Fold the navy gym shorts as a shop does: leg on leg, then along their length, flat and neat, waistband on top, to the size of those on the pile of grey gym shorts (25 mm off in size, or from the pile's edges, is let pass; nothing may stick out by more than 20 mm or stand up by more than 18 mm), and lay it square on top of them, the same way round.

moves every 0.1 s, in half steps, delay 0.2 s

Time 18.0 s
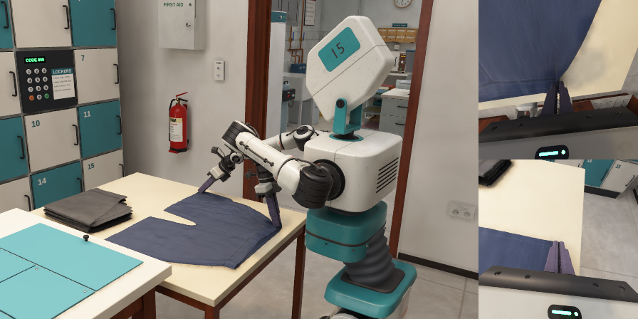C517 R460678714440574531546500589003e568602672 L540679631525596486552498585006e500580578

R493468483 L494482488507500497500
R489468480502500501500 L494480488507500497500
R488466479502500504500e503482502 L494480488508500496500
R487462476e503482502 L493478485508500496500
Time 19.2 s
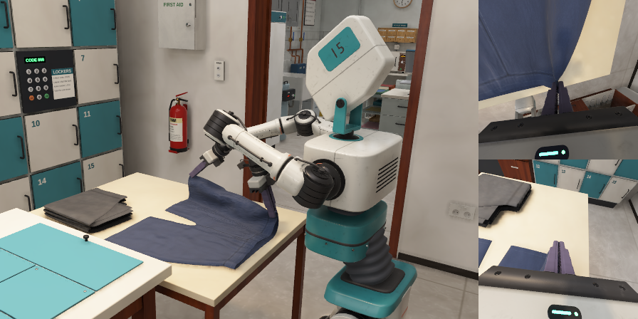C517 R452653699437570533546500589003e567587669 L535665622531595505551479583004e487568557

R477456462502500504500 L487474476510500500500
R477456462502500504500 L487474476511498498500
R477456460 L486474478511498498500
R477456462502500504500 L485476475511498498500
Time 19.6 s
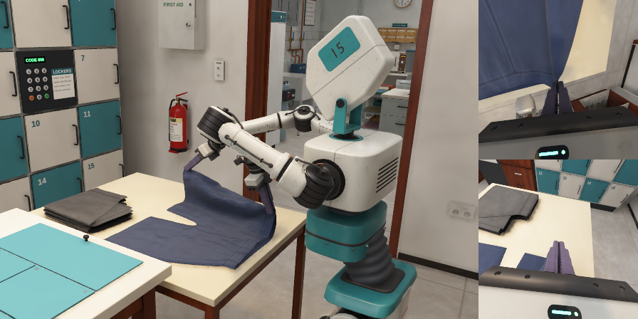C517 R447643691435568534546500589003e564581665 L532659618531594514550472582004e484564546

R477456460 L485476475513498499500
R477460460502500504500 L485478475512498501500
R477460460503500507500 L484478477510498500500
R477464462 L484482477510498500500
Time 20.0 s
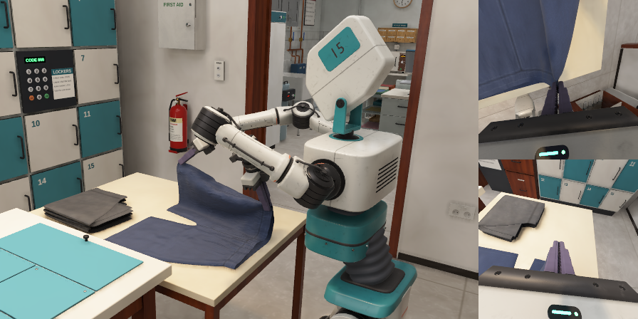C517 R442634683433566535546500589003e561578660 L529653612532592523548463580004e481562533

R477468462502500504500 L485484475509498501500
R476470461502500504500 L485486475509498501500
R477472462502500504500 L484486477509498501500
R481474465 L486488478507496500500
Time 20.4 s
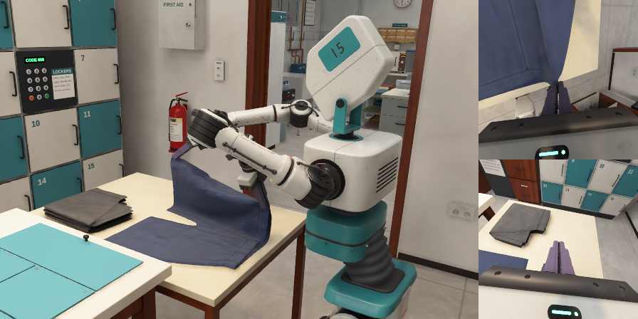C517 R437626674431563536546500589003e558575654 L525649607531590530547458577004e480561521

R480476466502500504500 L486490478506496502500
R481480467 L486490478506498502500
R481482467501500503500 L489492478506498502500
R482482470501500503500 L488492479506498502500
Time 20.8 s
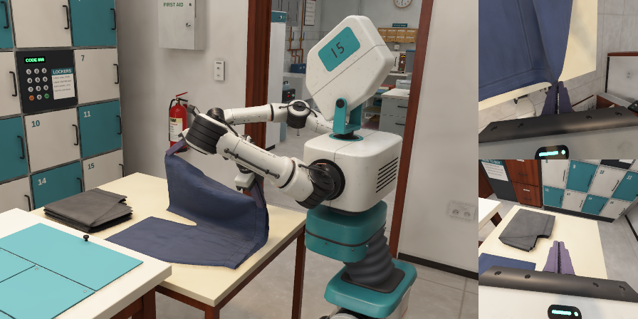C517 R432620666430561537546500589003e555575647 L522646602529588537546454576004e480563510

R483484471 L488494482504498501500
R484486474502500501500 L490494483504498501500
R486488478502500504500 L491496484503498502500e509502472
R492492487
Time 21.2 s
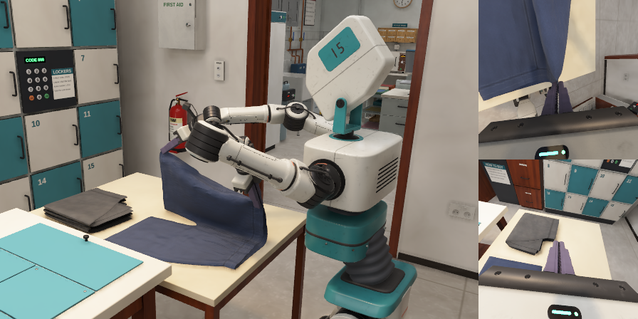C517 R428616659429560537546500589003e551576641 L519645598527587541545451574004e481565501

hold
L500500500
hold
hold
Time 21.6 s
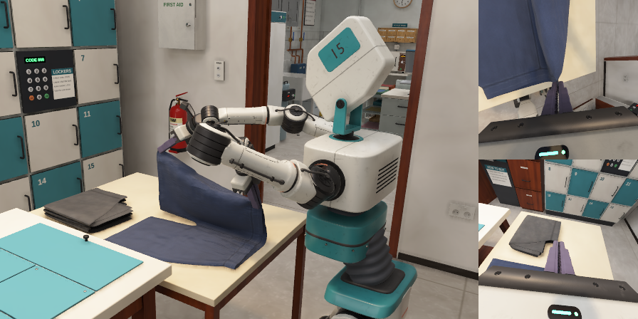C517 R427614656428558537546500589003e550577637 L518644596526587542545450574004e482565497

hold
R500500500
hold
hold
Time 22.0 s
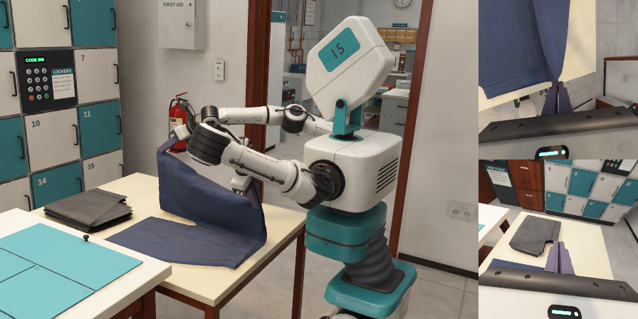C517 R427615656428558537546500589003e550577637 L518644596526587542545450574004e482565497

hold
hold
hold
hold
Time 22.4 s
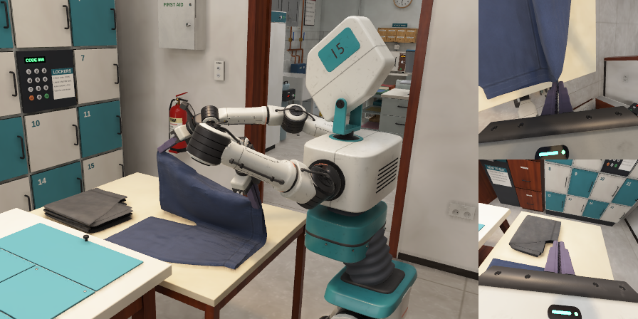C517 R427615656428558537546500589003e550577637 L518644596526587542545450574004e482565497

hold
hold
hold
hold
hold
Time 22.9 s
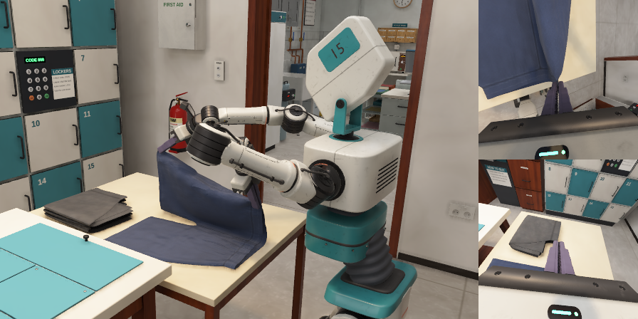C517 R427615656428558537546500589003e550577637 L518644596526587542545450574004e482565497

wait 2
R501500503
B500500501
L501500503 B500500503
R502498501 B500500504
R504498505 L501498503503502499500 B500500504
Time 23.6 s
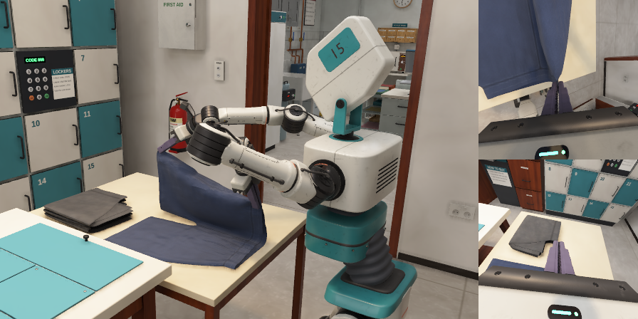C517 R426615656428558537546500589003e550577638 L518644595526587542545450574004e482565497

R505500511500502500500 L502498504 B500500505
R505500511 L502500504 B500500506
R506500512500502500500 L504500505500502500500 B500500507
R508498513500502500500 L503500507 B500500508
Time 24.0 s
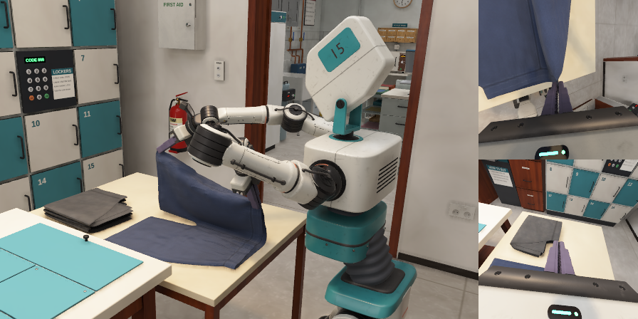C517 R426615655428558537545500589003e550576638 L518644595526586543544450574004e483565496

R509500516500502500500 L504500508500502500500 B500500509
R511500520500504500500 L504500508500504500500 B500500510
R512500521500504500500 L503498509500504500500 B500500511
R514500522500504500500 L505498511500504500500 B500500512
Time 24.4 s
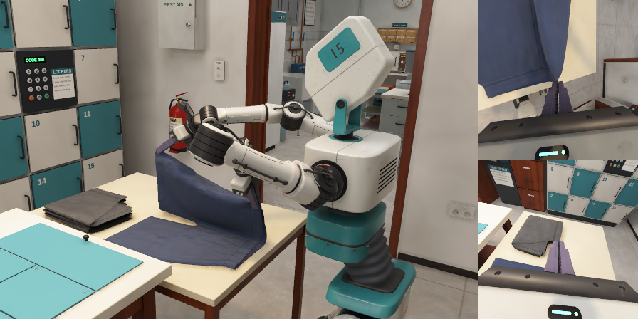C517 R425614654427558536545500589003e549575639 L518644595525587543544450575004e484565495

R513500526500504500500 L506500512500504500500 B500500513
R515500527500504500500e508484513 L506500512501504498500 B500500513
R517500529500504500500 L505500513501506498500 B500500514
R518498530500506500500 L507500515500506500500 B500500515
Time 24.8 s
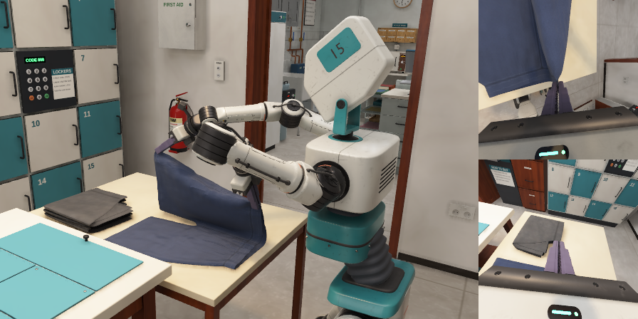C517 R425615653427559536544500590003e548573642 L517644594525587543544450575004e486564495

R519500533500506500500 L507500515500504500500 B500500516
R519500535501506498500 L506500516502506501500 B500500516
R520498538501506498500 L507500517502506501500 B500500517
R521500539500506500500 L509500518501506498500 B500500518
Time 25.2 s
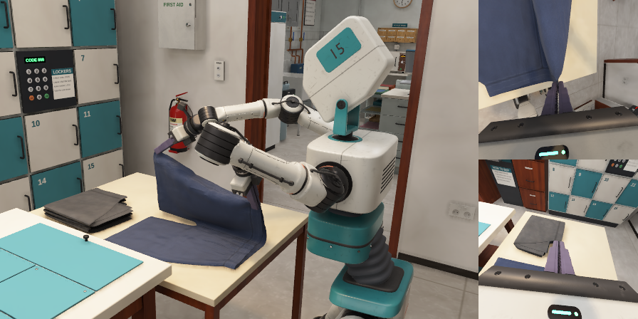C517 R424615652427558535544500590003e547569643 L517644594525587543543450575004e487564494

R523500540500508500500 L509500518501506498500 B500500519
R523500540500508500500 L507498517500508500500 B500500519
R524498543500508500500 L509498518500508500500 B500500520
R524500546500508500500 L510500521500508500500 B500500520
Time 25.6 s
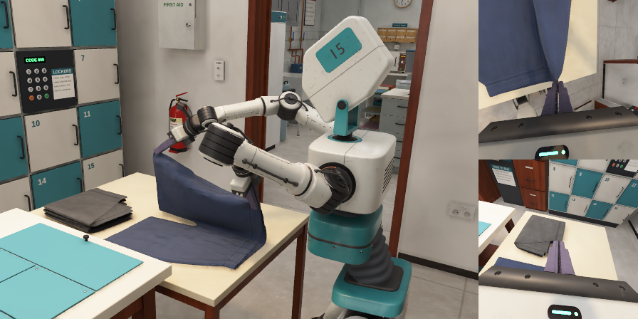C517 R424615651427559535543500590003e546567646 L517644593525587544543450575004e490564493

R524500546500508500500 L510500521500508500500 B500500521
R526500547500508500500 L510500521503508499500 B500500521
R527498548500508500500 L511500522503508499500 B500500522
R528500551500508500500 L511500522500508500500 B500500522
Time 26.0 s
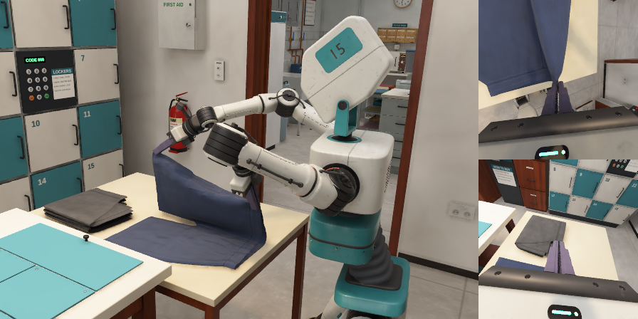C517 R423614651427559535543500590003e544564648 L517644593525587543543450575004e492564492

R528500554500508500500 L510498524500508500500 B500500523
R528500554500508500500e522484525 L510500524500508500500 B500500523
R530500552500510500500 L510500524500508500500 B500500523
R530498552500510500500 L512500525501510498500 B500500524
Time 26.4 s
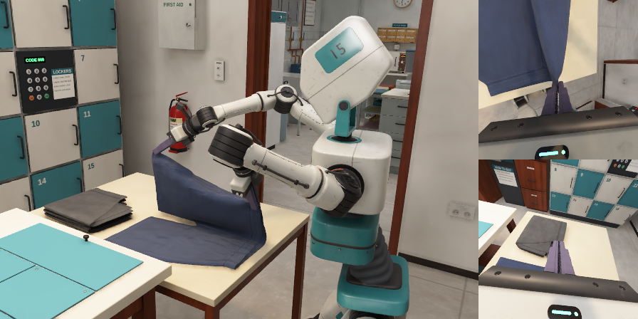C517 R423614650427559534542500591003e543562652 L517644593524587544542450576004e495564491

R530500555500510500500 L512500525501510498500 B500500524
R529500557500510500500 L512500525502508501500 B500500524
R531500558500510500500 L512498525500508500500 B500500525
R532500556501510498500 L512500525500510500500 B500500525
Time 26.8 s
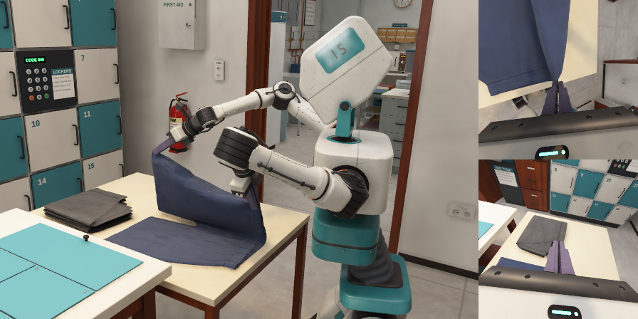C517 R423615650427558534543500590003e541559654 L517644593525587544542450576004e498566491

R531500558501510498500e525490527 L511500527500510500500 B500500525
R531498560500510500500e527488528 L512500528501510498500 B500500525
R534500560500510500500e528490529 L513500526501510498500 B500500525
R532500559500510500500e527492531 L511500527502510501500 B500500525
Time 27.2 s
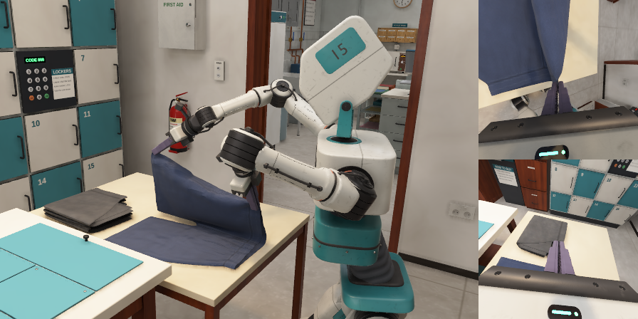C517 R423614649427559534542500591003e539557656 L516644592524587544542450576004e502566490

R532500559500510500500e527494531 L511498527502510501500 B500500525
R531498560500510500500e527494531 L512498528500510500500 B500500525
R532500559500510500500e527496531 L513500526500508500500 B500500524
R532500559500510500500e528496529 L513500526500508500500 B500500524
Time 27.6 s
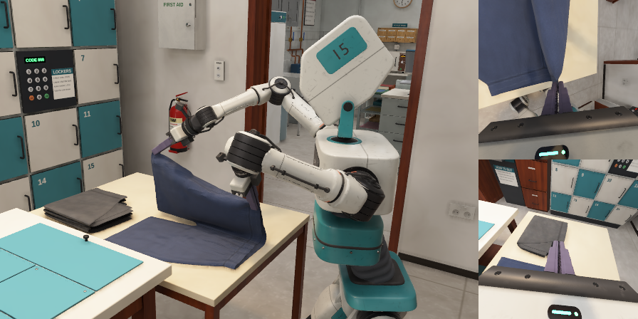C517 R423614649426559534542500591003e537555659 L516644592524587544542450576004e505568490

R532500559500510500500 L511500527501510498500 B500500525
R531500558500510500500 L511500527501510498500 B500500525
R529500557500510500500 L511500527502510501500 B500500524
R531500558501510498500 L513500526500510500500 B500500523
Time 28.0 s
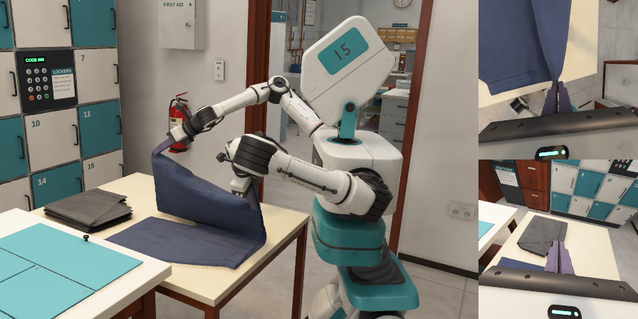C517 R423614649426559534542501591003e536555662 L516644592524587544542450576004e509569490

R532500559501510498500 L512498525500510500500 B500500523
R531500558500510500500 L512498525500508500500 B500500523
R530500555500510500500 L512500525500508500500 B500500523
R528498554502510501500 L512500525500510500500 B500500523
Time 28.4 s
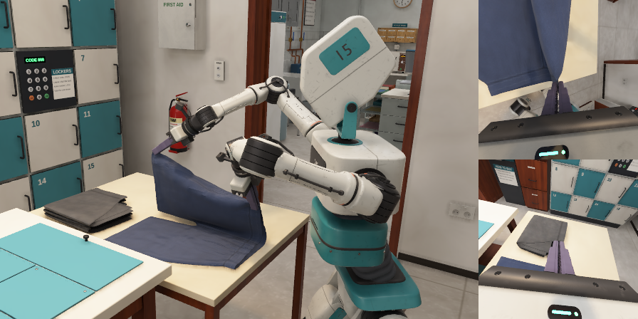C517 R423615650427559534542500591003e534555665 L517644593524587544542450576004e513570491

R528500554502510501500 L510500524503510499500 B500500522
R528500554500510500500e527518538 L510500524503508499500e496500527 B500500521
R528500554500508500500e526522540 L510500524500508500500e498498528 B500500521
R528498551500508500500e527520535 L510500524500508500500 B500500521
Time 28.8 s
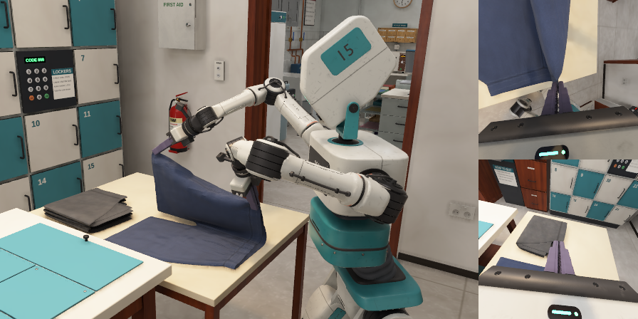C517 R423615650427559535543500590003e533557668 L517644593525586544542450575004e516572491

R526500550500508500500e526522533 L511500522500508500500 B500500520
R526498547500508500500e524522532 L510498521500508500500 B500500519
R526500550500510500500e523522530 L510498521500508500500 B500500518
R526500547500508500500e523524530 L510500521500508500500 B500500518
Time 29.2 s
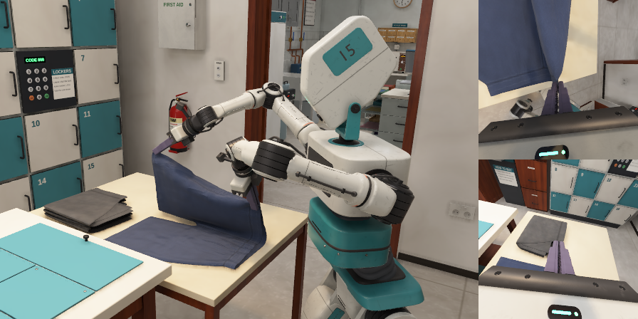C517 R423614650427559534542500591003e532562672 L517644593524587544542450576004e520572492

R522500545502508501500e522524528 L510502521501508498500 B500500517
R522500542500508500500e521526526 L509500518501506498500 B500500516
R522498542500508500500 L507500517502506501500 B500500516
R521498539500506500500 L507498517502506501500 B500500515
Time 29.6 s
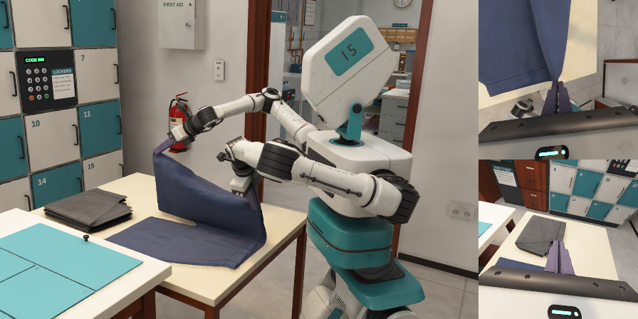C517 R424615651427559535543500590003e531567675 L517644593525586543543450575004e523574493

R521500536500506500500 L507500517500506500500 B500500514
R519500535502506501500 L507500517500506500500 B500500513
R518500534502506501500 L509500516500506500500 B500500513
R517500531500506500500 L507500515500506500500 B500500512
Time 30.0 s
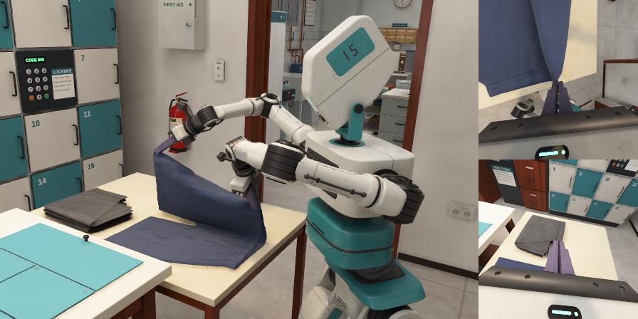C517 R424614652427559535543500590003e530573678 L517644594525587543543450575004e525574494

R516500530500506500500 L505500513 B500500511
R515500527500506500500 L506500512500504500500 B500500510
R515500527500506500500 L506498512500506500500 B500500509
R515500525 L505500511 B500500508
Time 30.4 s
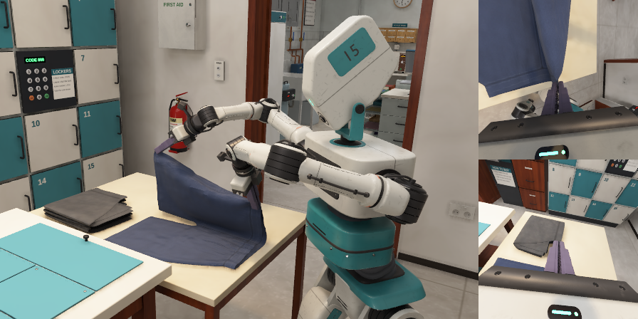C517 R425615653427559536544500590003e529578680 L517644594525587543543450575004e527575495

R511500522500504500500 L503500509501502498500 B500500507
R511500520500504500500 L503500509501504498500 B500500506
R509500516 L504500508 B500500505
R507500515502502501500 L504500508500502500500 B500500505
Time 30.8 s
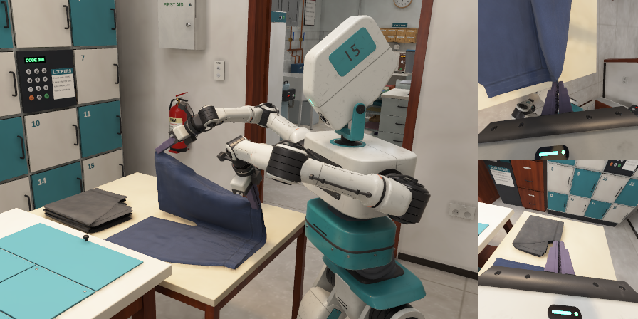C517 R425614654428559536545501589003e529583681 L517644594525587543544450575004e528576496

R507498515 L504498505502502501500 B500500504
R506498512500502500500 L502498504
R506498509500502500500 L502500504500502500500 B500500501
R504500508500502500500 L502500504
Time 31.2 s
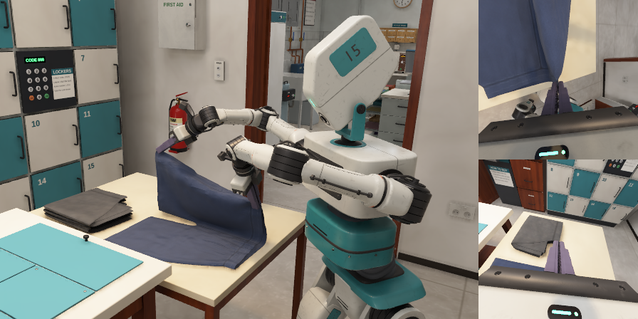C517 R426615655427559536545500589003e529587681 L518644595525586543544450574004e529576497

hold
R501500503
R502500504 L501500503
hold
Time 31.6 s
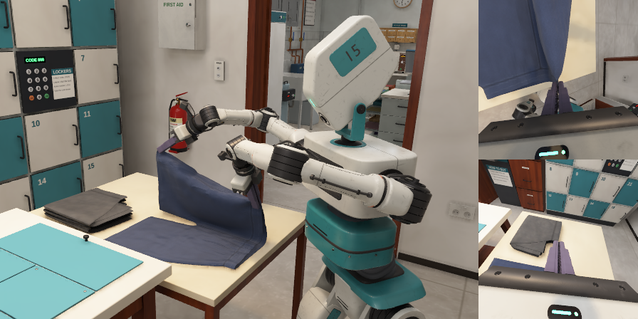C517 R426615656428559537546500589003e529588682 L518644595526587543545450574004e529576498

R500498500 L500500500
hold
hold
hold
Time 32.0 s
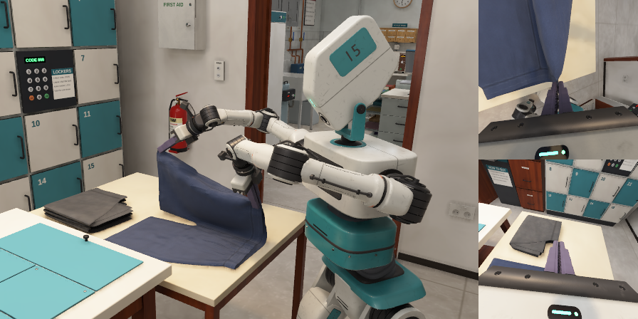C517 R427614656428559537546500589003e529589682 L518644596526587543545450574004e529576498

hold
hold
hold
hold
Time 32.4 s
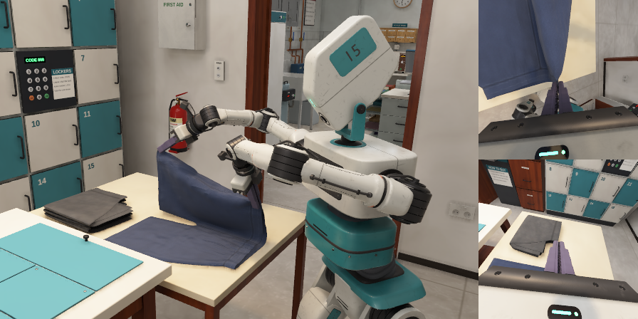C517 R427614656428559537546500589003e529589682 L518644596526587543545450574004e529576498

hold
hold
hold
hold
hold
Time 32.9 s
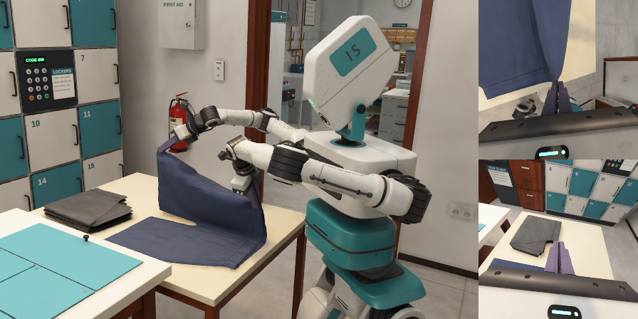C517 R427614656428559537546500589003e529589682 L518644596526587543545450574004e529576498

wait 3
R496504492 L496502495
R491508484500502500500 L494506488501502498500
R488510479e481474485 L493508485
R484510477499500497500e479484485 L491508484504500498500
R485514475e477488484 L491508484
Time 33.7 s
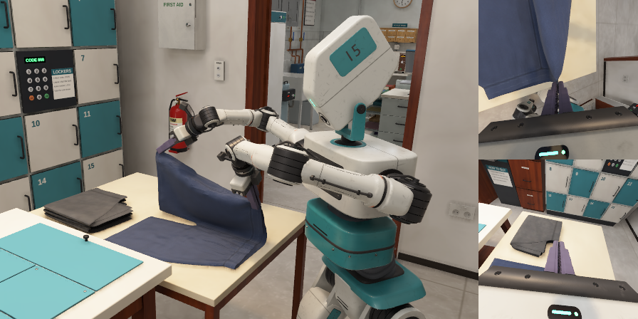C517 R426615655428559537546500589003e528586681 L517645594526586543545450574004e529577497

R484516474e479490485 L491510484504500498500
R482518473e475492483 L490512483
R482522470498500499500e472494481 L488514482502500497500
R480526466497500498500e468492476 L490516483504500498500
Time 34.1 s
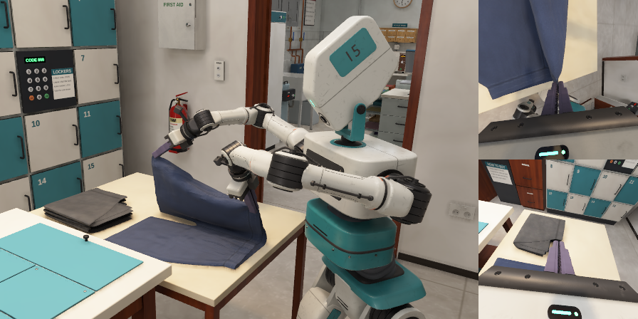C517 R422618649429560538546500589003e523583677 L515647591527585545544448573004e529580493

R478532465e467498474 L491516482
R479536464498500499500e465504473 L489518480504500498500
R479540464499502497500e463510472 L489520480
R476540461 L489520480504500498500
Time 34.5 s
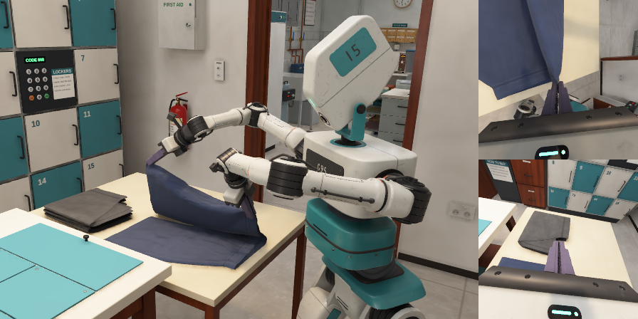C517 R418624642430561537547500588003e516581672 L513650587528584547544446572004e528583490

R474542460498500499500 L488520479504500498500
R475540458497500498500 L488520479504500498500
R477542460498500496500 L488520479504500498500
R475542458498500496500 L490520479
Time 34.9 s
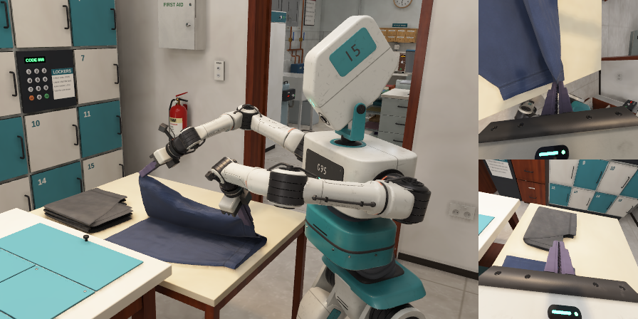C517 R413633634431562537548500588003e508582665 L511654583530582549543443570004e528588486

R474542457 L490522479502500497500
R474542457498500499500 L489520480
R474542460498502496500 L489520480504500498500
R474542460e469506447 L488520479
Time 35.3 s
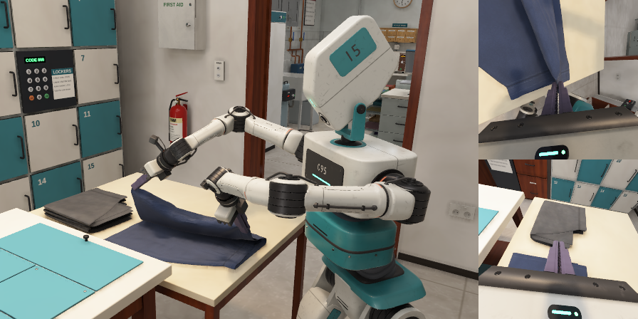C517 R408641626433565537548500588003e500583655 L508659579531581550542441569004e528592482

R475542458498500499500 L489520478503500499500
R477542462498500499500 L489520478504500498500
R478540465497502498500 L489520480
R476540464497502498500 L489520480502500497500
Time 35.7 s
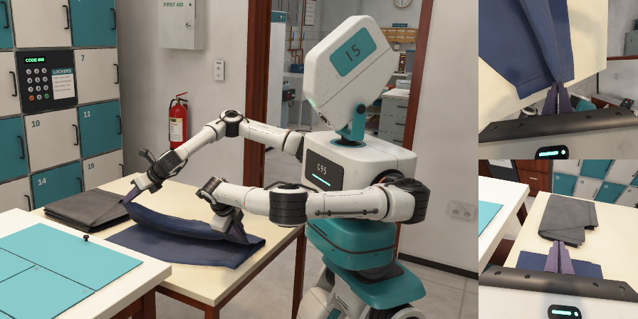C517 R401652616435567537549500587003e493585644 L505664574532579552541439567004e529596480

R478540465499502497500 L490520479
R480538466499502497500 L489520480503500499500
R481534467498502499500 L490518483503500499500
R483532471 L491516484
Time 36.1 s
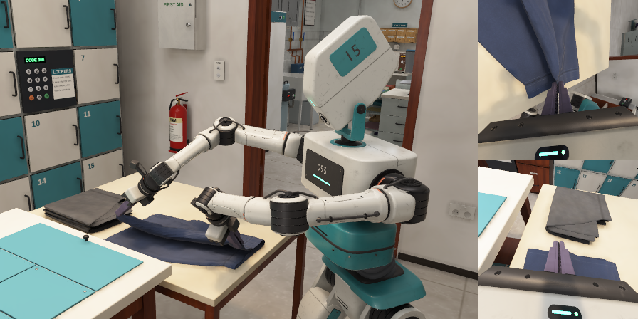C517 R396661608437569537551500586003e489590633 L503668569533577554540437566004e529600478

R483530476500502500500 L491516484
R484528477498500499500 L492514487
R486526478 L494512488
R488524482 L495512489
